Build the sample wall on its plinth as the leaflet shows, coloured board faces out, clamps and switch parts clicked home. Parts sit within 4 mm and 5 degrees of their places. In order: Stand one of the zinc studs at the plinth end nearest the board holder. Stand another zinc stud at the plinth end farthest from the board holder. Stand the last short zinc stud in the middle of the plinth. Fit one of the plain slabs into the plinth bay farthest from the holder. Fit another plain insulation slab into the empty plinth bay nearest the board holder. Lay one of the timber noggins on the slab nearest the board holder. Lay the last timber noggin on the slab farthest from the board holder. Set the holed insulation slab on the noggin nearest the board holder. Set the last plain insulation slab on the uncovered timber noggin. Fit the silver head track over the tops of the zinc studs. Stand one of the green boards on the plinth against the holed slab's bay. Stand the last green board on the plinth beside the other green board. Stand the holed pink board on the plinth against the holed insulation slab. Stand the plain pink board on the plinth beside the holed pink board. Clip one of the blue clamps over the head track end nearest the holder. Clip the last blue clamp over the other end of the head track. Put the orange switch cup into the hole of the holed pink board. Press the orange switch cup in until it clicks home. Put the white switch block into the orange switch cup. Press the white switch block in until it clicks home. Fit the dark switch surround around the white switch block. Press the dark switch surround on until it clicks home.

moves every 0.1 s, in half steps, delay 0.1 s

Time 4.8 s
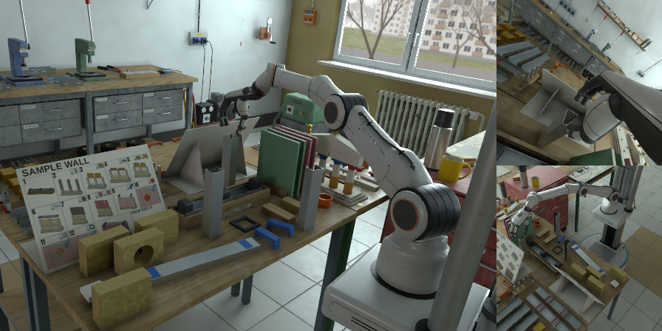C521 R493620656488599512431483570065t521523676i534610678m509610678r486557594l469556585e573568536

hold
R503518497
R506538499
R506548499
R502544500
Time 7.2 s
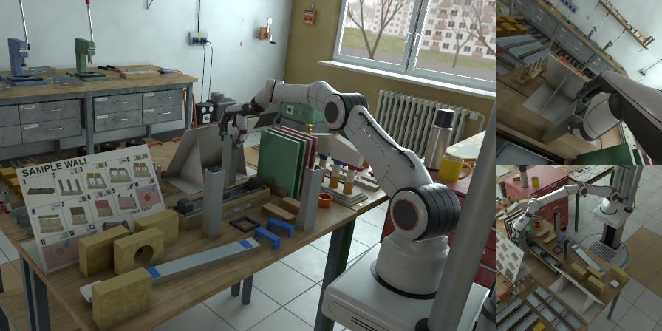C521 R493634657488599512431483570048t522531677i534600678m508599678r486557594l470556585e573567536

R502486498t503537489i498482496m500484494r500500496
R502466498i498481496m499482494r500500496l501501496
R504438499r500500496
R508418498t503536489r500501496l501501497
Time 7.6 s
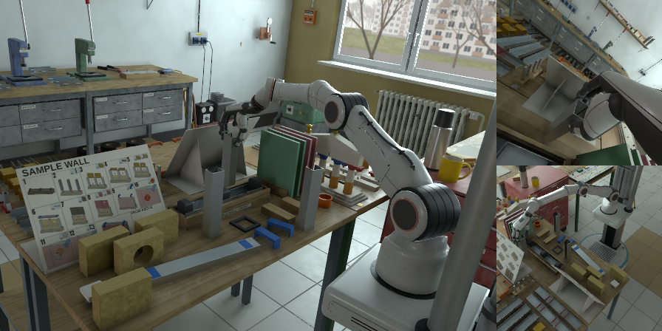C521 R493632657487599511431483570043t521534676i534599678m509599677r486557589l470557580e573567536

R520410498i498482495r500501496l500501497
R536410496
R555422490500498500500r500501496l500501497
R573442480
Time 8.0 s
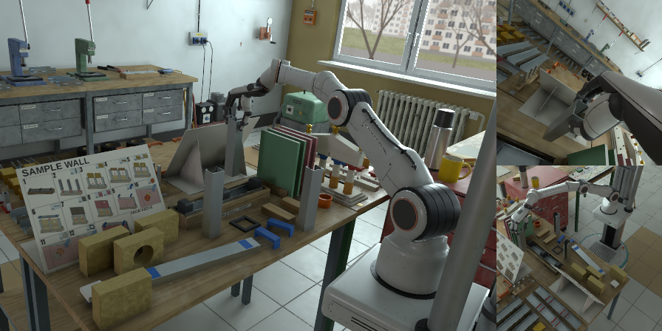C521 R498614657488598512431483570043t521534677i533598678m508598677r486558584l470558576e575563535

R584464470r499501497l500501497
R582482464r499501497
R566502465
R548520475t504537488r500502498
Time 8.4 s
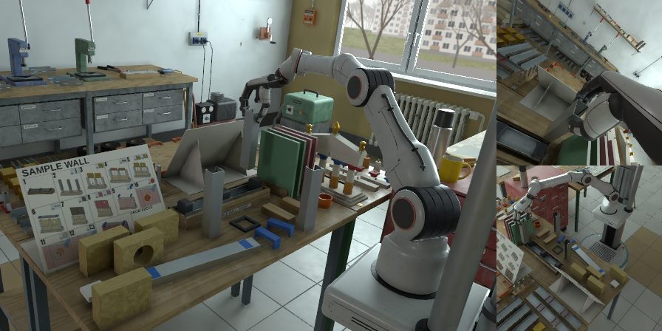C521 R514605652487598512430482569043t521534677i533598678m508598677r486559581l469559573e585546527

R524524487498498498500
R511512494
hold
hold
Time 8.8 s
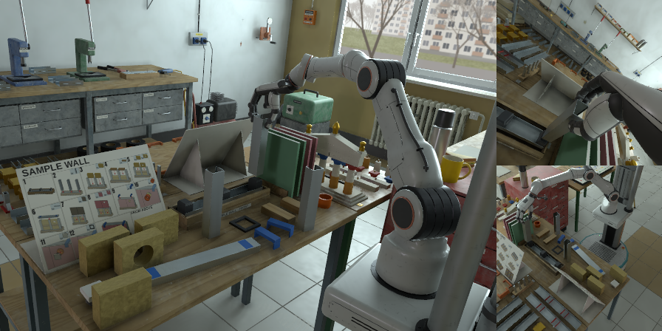C521 R521609649487598512430482569043t522534676i533598678m508598677r486561579l469559573e588542524

hold
hold
R499508496498500498500
R499518494496500499500
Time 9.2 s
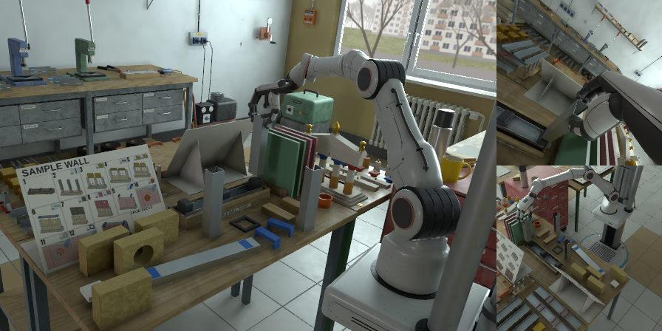C521 R521609649487599511430483569043t522534676i533598678m508598677r486561579l469559573e588542524

R499522496496500499500
R502518498
R502516498
R502516498
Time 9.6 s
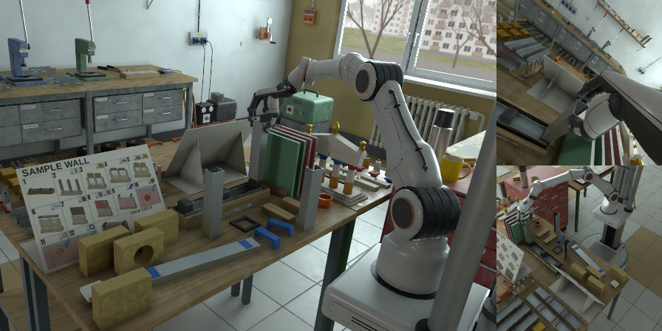C521 R521614648488599509430486570043t522534676i533598678m508598677r486561579l469559573e588543525

R501522496
R499530496
R500538498
R502544498
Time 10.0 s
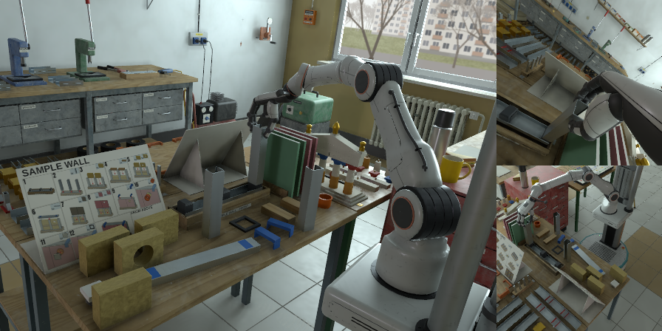C521 R521620648488599509430485570043t522534676i533598678m508598677r486561579l469559573e588544526

R501540496
R501530496
R501514496
R502502498
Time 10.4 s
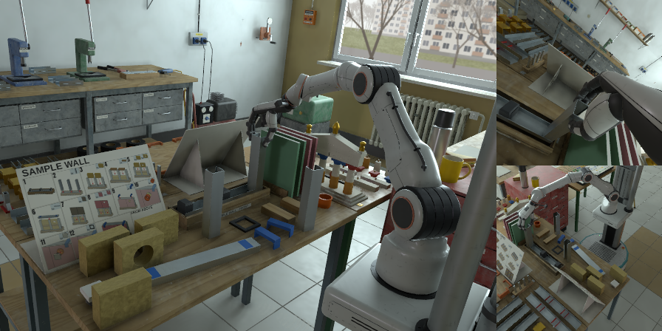C521 R521629648488599509430485570043t522534676i533598678m508598677r486561579l469559573e587546527

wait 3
R500498498t501519496i499491498m500492498
Rt500501500i500499500m500499500
Rt500499500i500501500m500501500
Rt500499500i500502500m500502500
Rt500499500i500502500m500502500
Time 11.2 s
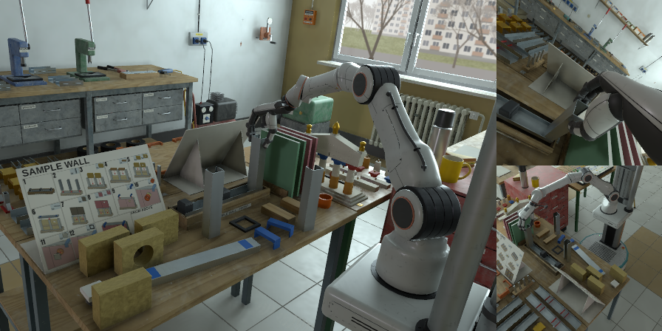C521 R521629648488599509430485570047t521531677i534600678m508600678r486561579l469559573e587546527

Rt500498500i500503500m500502500
Rt500492500i500508500m500508500r500500504l501498503
Rt500491500i500508500m500509500r500498505l501496505
Rt500494500m500506500r500497510l500499506
Rl500499504
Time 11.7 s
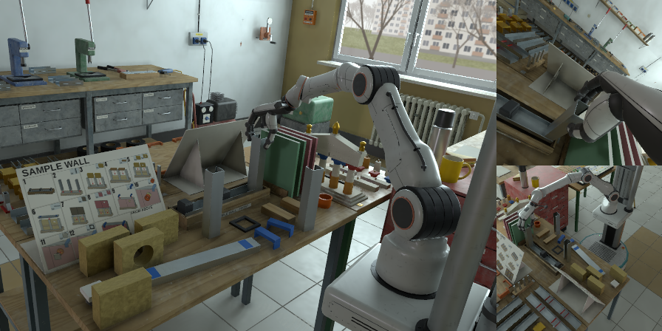C521 R521630648488599509430486570061t521525677i534607678m508607678r486560583l469557575e587546528

Rr500500505
Rr500500503l501500502
Rt500501500m501500500r500500503l501500502
Rl500500502
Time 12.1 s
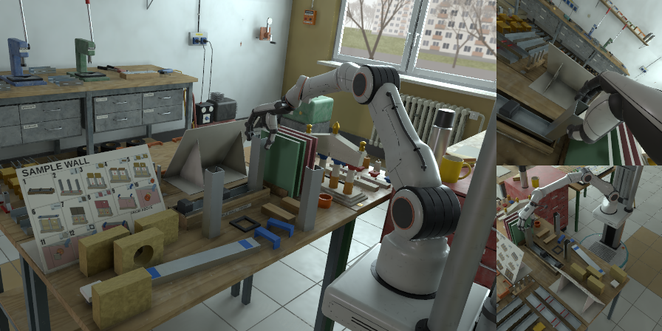C521 R521629648488599509430485570065t521523677i534609678m508609678r486558591l469556580e587546528

Rr500500502l500500502
Rl500500503
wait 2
Rl501499501
R502480498
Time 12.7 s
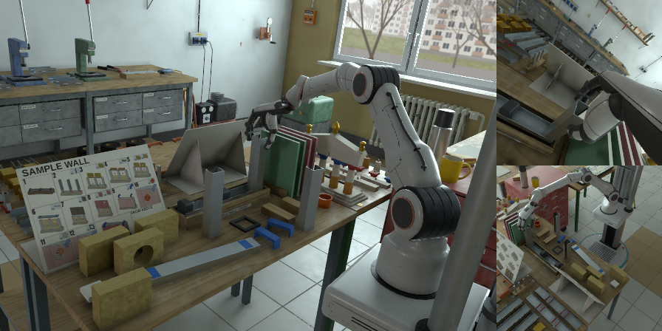C521 R521629648488599509430485570065t521523677i534609678m509609678r486558593l469556584e587546528

R502448498
R499420484500496500500
R492410463500490498500
R486418446500480498500
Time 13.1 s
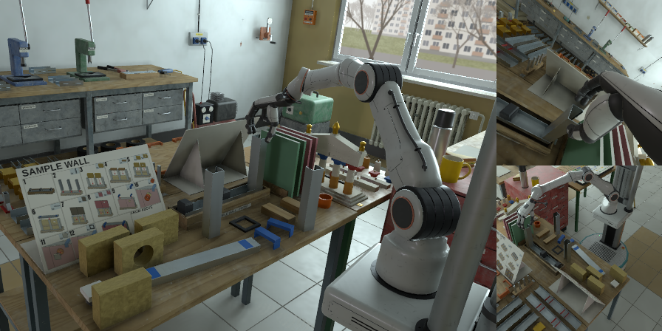C521 R521620647488599509429485569065t521523677i534609678m509609678r486558593l470555585e588543525

R484434436498470498500
R483450432495464497500
R483458432495462497500
R481464430497462497500
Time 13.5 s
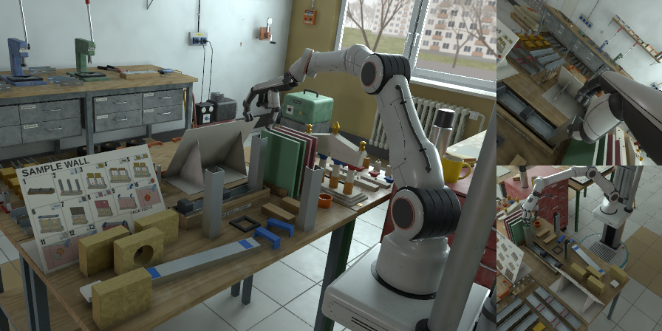C521 R518605634488599506416487553065t521523677i534609678m509609678r486558593l470555585e589537519

R478470427497462497500
R474478426495460497500
R470484427495462497500
R468492425497462495500
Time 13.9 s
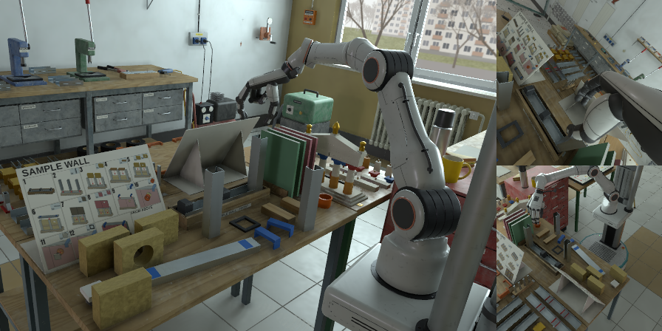C521 R513598619490599503404489527065t521523677i534609678m509609678r486558593l470555585e589535516

R465496424497462495500
R462500426497462497500
R462506428497462497500
R462510428497462497500
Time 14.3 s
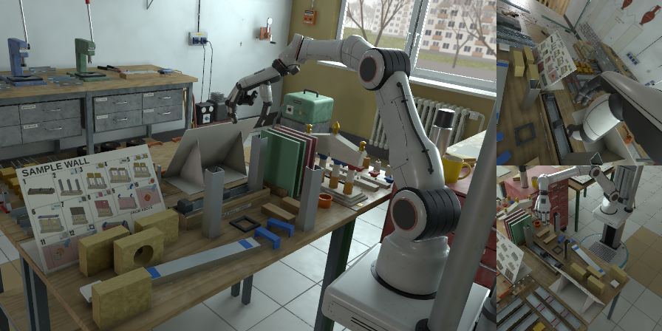C521 R505597603493600500400493499065t521523677i534609678m509609678r486558593l470555585e586534514

R460512429497462497500
R461514431497462497500
R458518429499462496500
R461522433499462496500
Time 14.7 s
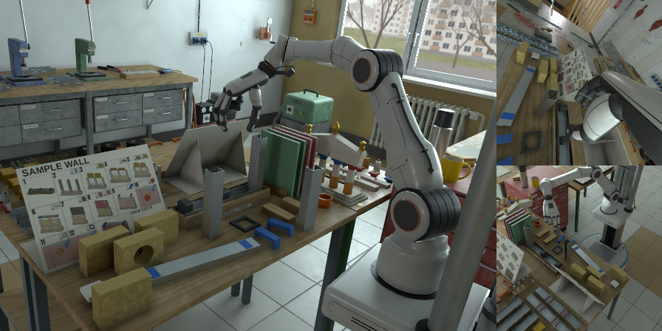C521 R497600588496600499405496470065t521523677i534609678m509609678r486558593l470555585e580535513

R461526433499462496500
R462536435500464498500
R461548433500464498500
R470558445500472498500
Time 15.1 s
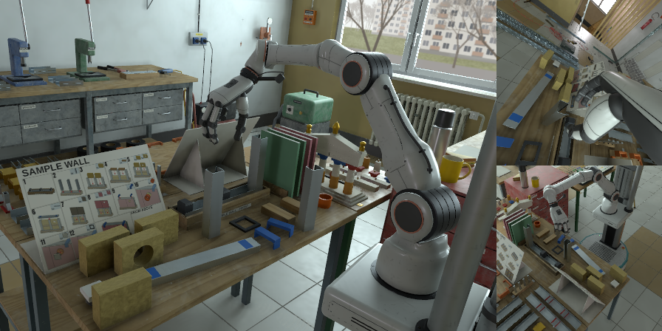C521 R488606573499600500417499445065t521523677i534609678m509609678r486558593l470555585e574537512

R482566465500484498500
R494554483
R499522494498498500500
hold
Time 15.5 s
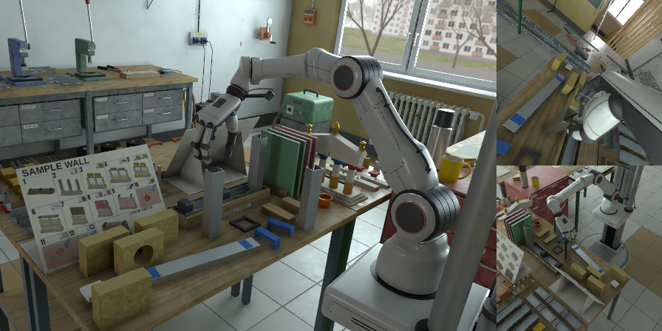C521 R484619565501600500425500433065t521523677i534609678m509609678r486558593l470555585e569540511

hold
hold
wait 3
R502500502
hold
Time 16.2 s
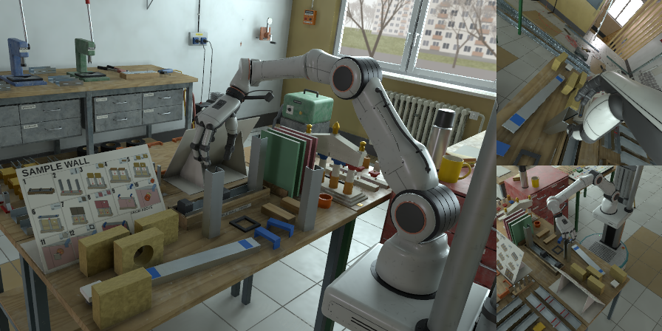C521 R484619565500600499426500433065t521523677i534609678m509609678r486558593l470555585e569540512

hold
hold
R502518500
R500540500500500502500
R500550500
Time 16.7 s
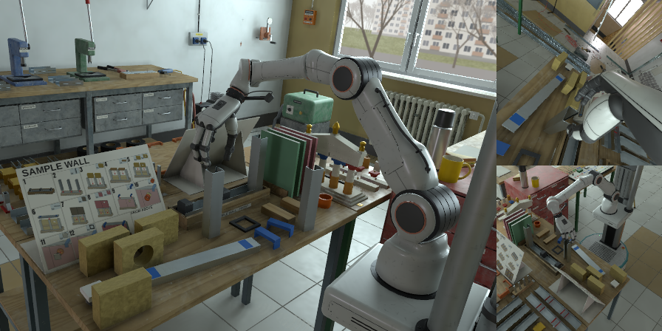C521 R484621565500600499426500433065t521523677i534609678m509609678r486558593l470555585e569540512

R502546500
R504540499
R502532500
R502518500
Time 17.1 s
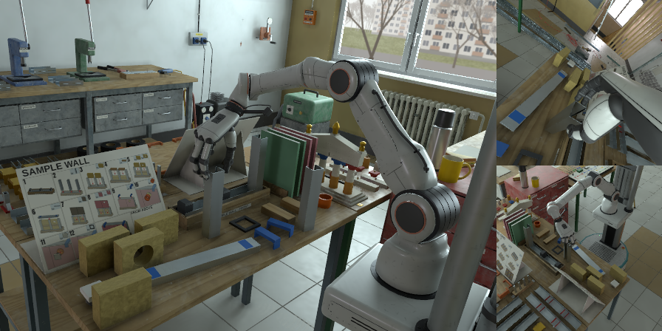C521 R483632565500600499426499433065t521523677i534609678m509609678r486558593l470555585e568542514

hold
hold
R502496498
hold
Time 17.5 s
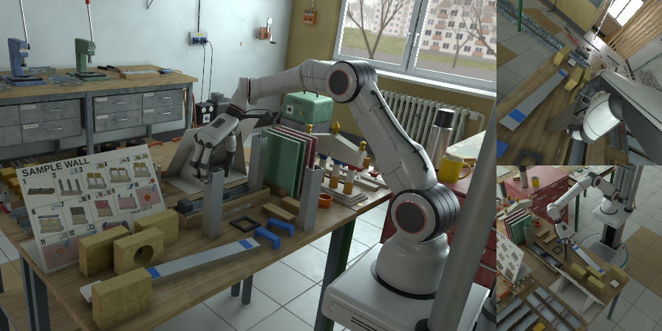C521 R483634566499600499426499433065t521523677i534609678m509609678r486558593l470555585e567543514

hold
Rt500505500i500495500m500495500
hold
Rt500505500i500495500m500495500
Rt500505500i500495500m500495500
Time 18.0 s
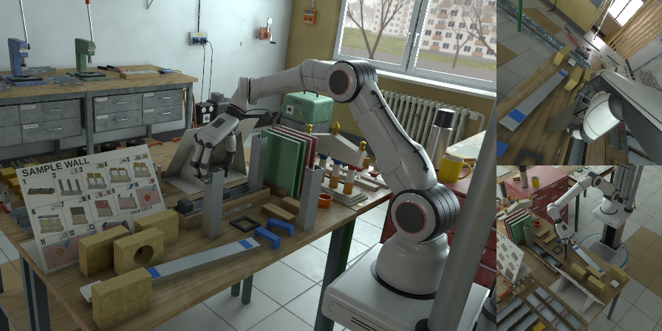C521 R483634565499600499426499433058t521527677i534606678m509606678r486558593l470555585e567543514

Ri500495500m500495500
Rt500504500i500495500m500495500
Rt500505500i500495500m500495500
Rt500500499i500499500m500499500
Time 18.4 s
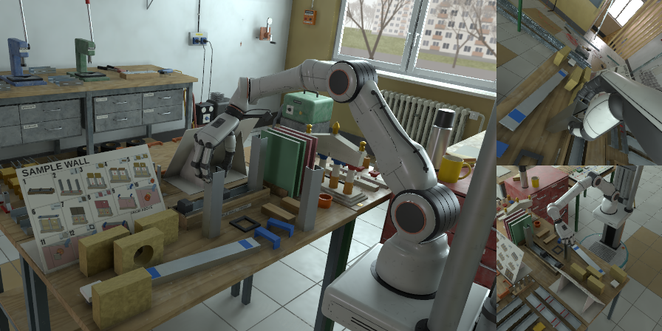C521 R483634565499600499426499433048t521531677i534600678m509600678r486558593l470555585e567543514

Rt501513497i499494499m499495498r500500499l500501498
Rt502527493i499488497m499489496r500500496l501500496
Rt503538489i498482495m499483494l501501496
Rr500500496l501501496
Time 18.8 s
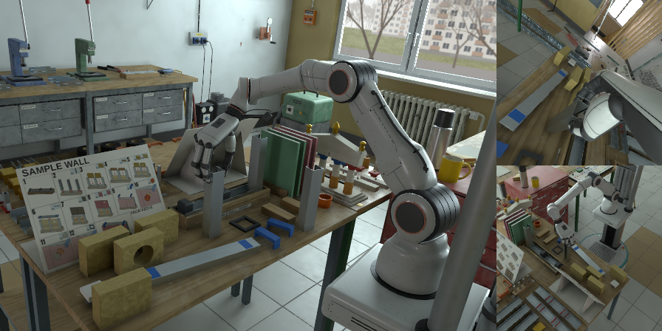C521 R483634565499600499426499433043t522534676i534599678m509599678r486557591l470556582e567543514

R502484500t503536489i498481495m499482494r500500496l501501496
R502460500500502500500r499500496
R500442500500512500500r499501496l500501497
R496436501500524500500r500501496l500500497
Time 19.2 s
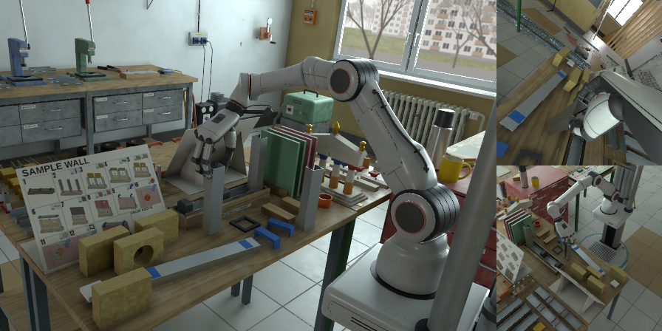C521 R483629566500600499424499435043t521534676i534598678m509598678r486557586l471557577e568542513

R495442503500534500500r500501496l500501497
R493450504500536500500
R491458504500536500500r499501497l500501498
R489460506502538502500
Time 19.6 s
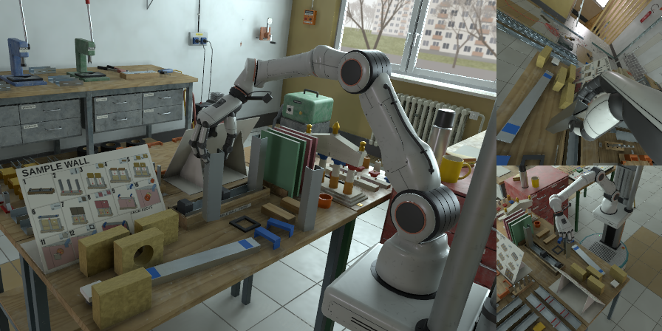C521 R482618567500600499410499456043t521534676i534598678m508598678r486558582l470558574e572535508

R488462509502538502500r500502498l500501498
R484462510502538502500
R478464511502536500500
R476468513500536500500r499502499
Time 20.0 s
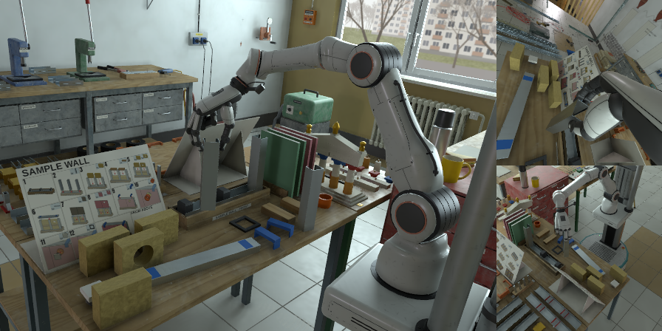C521 R478610569500600499401500484043t521534676i534598678m508598678r486560580l469559572e576530502

R475470516500536502500
R475472516502538502500
R473474516504538501500
R471476518502536502500
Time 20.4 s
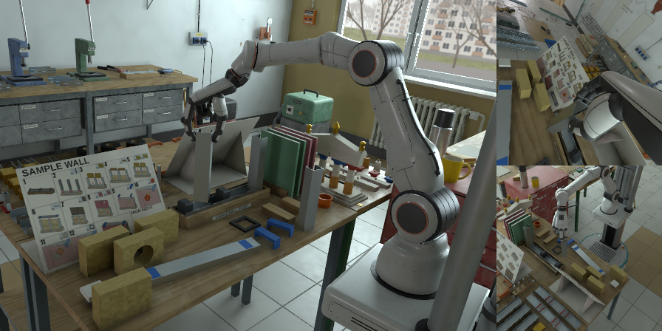C521 R472604572500600498401500512043t521534676i534598678m508598678r485561579l469559572e576529499

R472478522502536500500
R470482523502538500500
R470486525502536500500
R473494526502536500500
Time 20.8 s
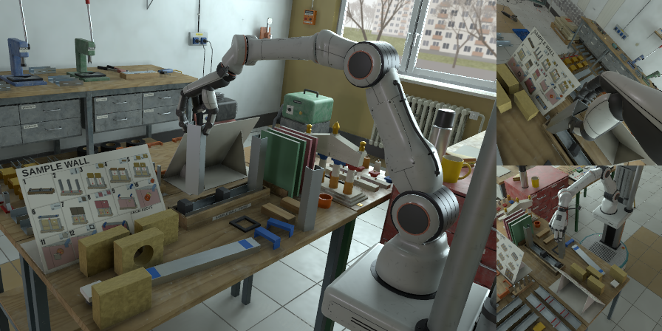C521 R465600577500600498408501540043t521534676i534598678m508598678r485561579l469559572e573529498

R476504530504538499500
R477514527504536499500
R483530524502532500500
R489546517502522500500
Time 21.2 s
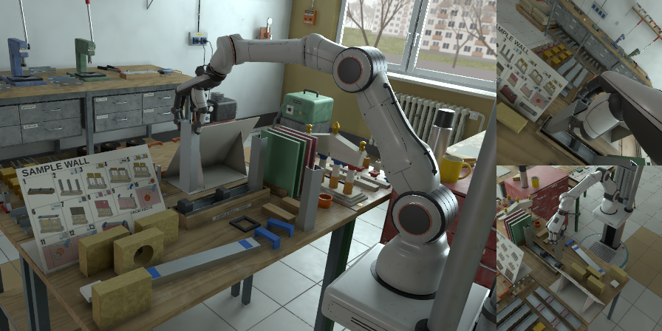C521 R459602584500600498423501564043t521534676i534598678m508598678r485561579l469559572e567533499

R495542507502514500500
R500520502
hold
hold
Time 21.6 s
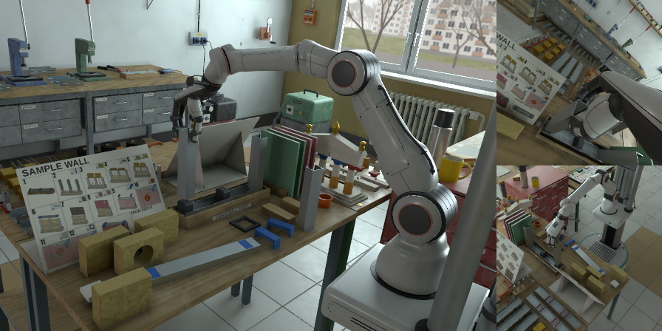C521 R458609585500600498429501571043t521534676i534598678m508598678r485561579l469559572e564535500

hold
hold
R503508497502498502500
R503520495
R503522497
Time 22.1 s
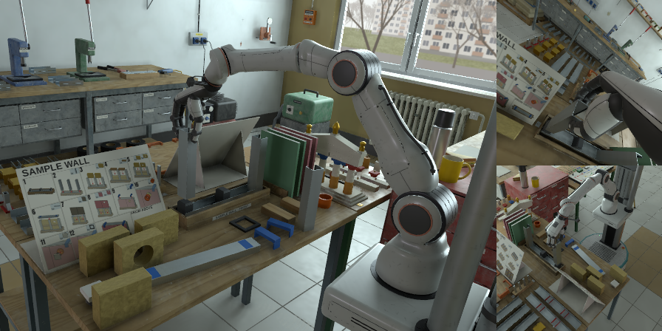C521 R458610585500600499429500570043t521534676i534598678m508598678r485561579l469559572e565535500

R502518498
R502516500
R502518500
R502524500
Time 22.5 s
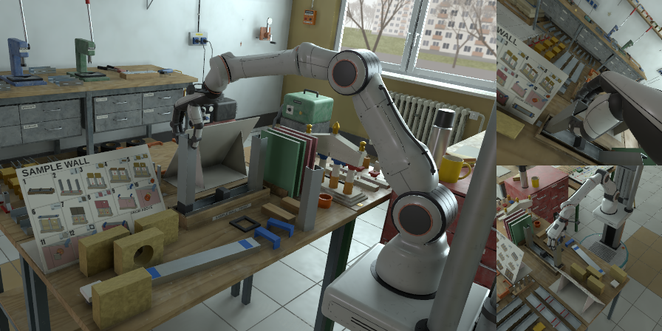C521 R458615585500600500428500570043t521534676i534598678m508598678r485561579l469559572e565535500

R504530499
R504538499500500502500
R504544499
R502542500
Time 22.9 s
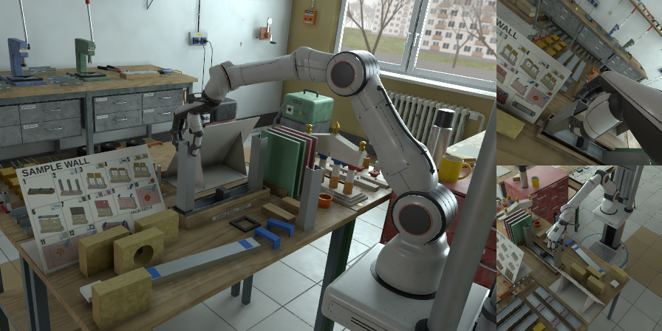C521 R458622585499600500428500570043t521534676i534598678m508598678r485561579l469559572e564536500

R502530500
R502514498
hold
hold
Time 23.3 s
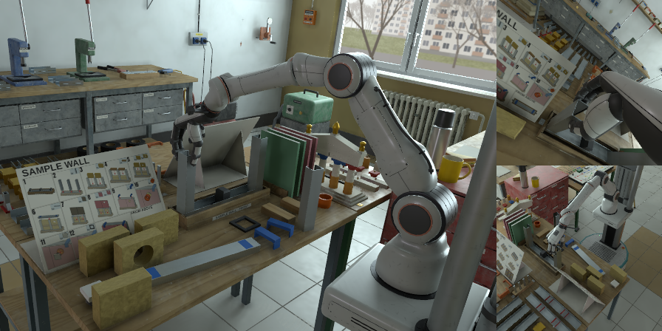C521 R458630585499600500429500570043t521534676i534598678m508598678r485561579l469559572e563537501

R502500500
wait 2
Rt502527493i498485496m500486495
Rt500509498i499495499m500495499
Rt500499500i500501500m500501500
Rt500499500
Rt500499500i500502500m500502500
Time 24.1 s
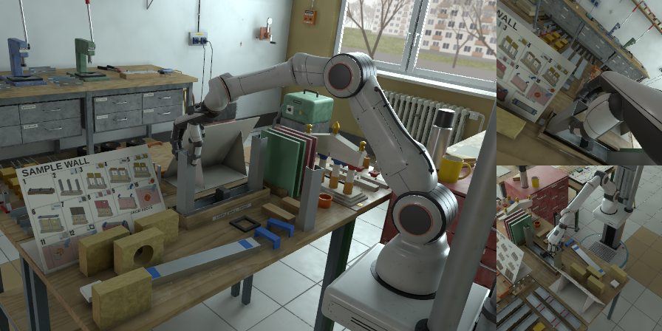C521 R458630585499600500429499570046t521532676i533599678m509599678r485561579l469559572e563537501

Rt500498500i500502500m500502500
Rt500495500i500506500m500506500r500499502l500499502
Rt500491500i500509500m500510500
Rt500493500m500507500r500497508l501497507
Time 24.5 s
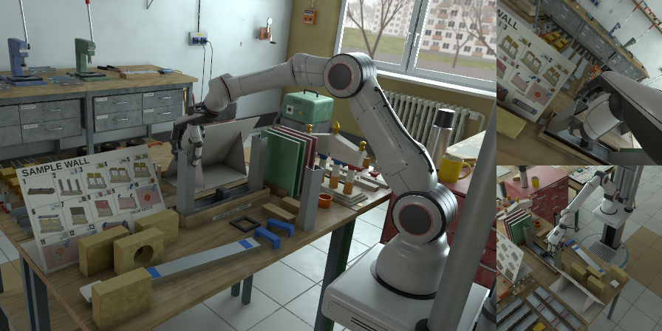C521 R458630585499600500429500570054t521529676i534604678m509604678r486561580l469559573e563537501

Rr500498505l501498505
Rr500498509l501498508
Rr500499507
Rr500499506l501500505
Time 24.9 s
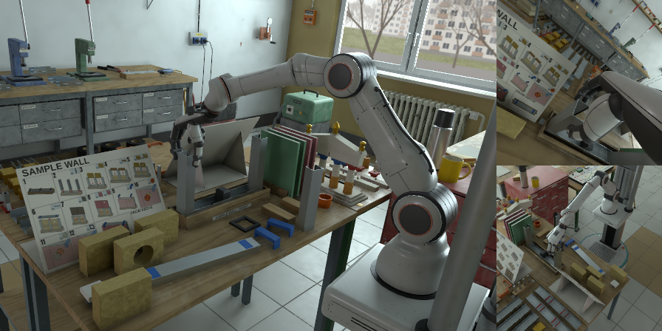C521 R458630585499600500429500570065t521523676i534610678m509609678r486558589l469556581e563537501

hold
hold
R502464500r500500501
R506428499
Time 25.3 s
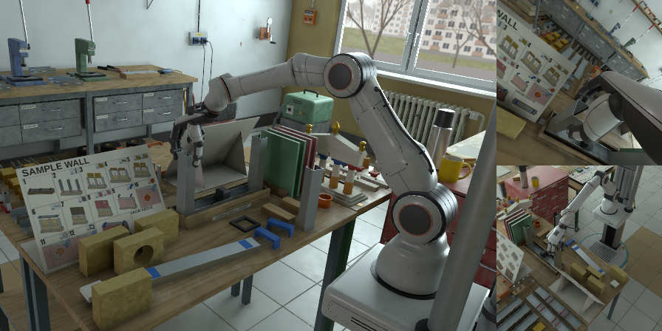C521 R458629585499600500429500570065t521523676i534610678m509609678r486557593l470556584e563537501

R518402500500494500500
R535404501500486498500
R560422506500476500500
R585444504498468500500
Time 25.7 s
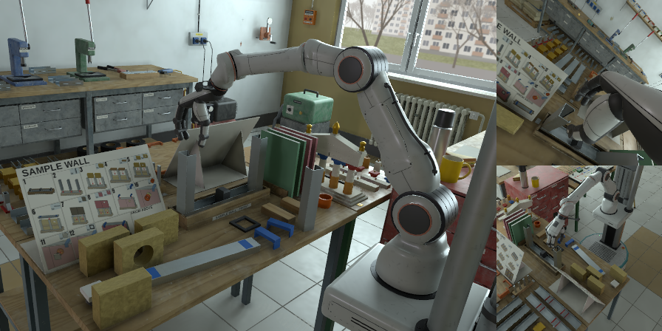C521 R463610585499600500424499564065t521523676i534610678m509609678r486557594l470556584e568533499

R599470505498464500500
R604488507498462498500
R604502507498462498500
R603508505498462498500
